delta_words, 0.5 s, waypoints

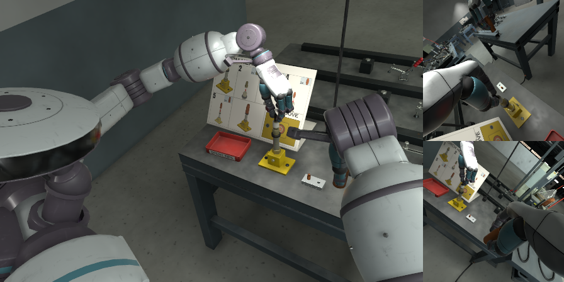R 213 549 496, 0 100 0, 46 0 89, 19, tips 23 38 153, 30 81 155, 6 75 155. L 118 628 841, 1 100 0, -60 1 80, 0, tips 22 -44 154, 24 -74 155, 9 -54 93. Camera 849, -9 64 76, 99 14 0

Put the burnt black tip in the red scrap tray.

R left 1 up 1 close 15t501512497i499489497m500499500 L up 1 ccw 2t502481493i503519493m500500496
